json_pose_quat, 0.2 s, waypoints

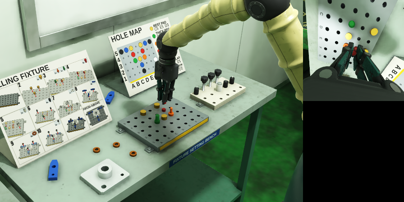R 695 -398 109, 0 0 -100, 91 -41 0, 12. Camera 290 883 913, 29 -80 -53, -93 -36 3
{"arm": {"position": [0.695, -0.398, 0.109], "rotation": [0.002, 0.838, 0.545, -0.001], "gripper": 0.012}}

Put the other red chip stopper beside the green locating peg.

{"arm": {"position": [0.722, -0.359, 0.101], "rotation": [0.000, 0.838, 0.546, 0.003], "gripper": 0.000}}
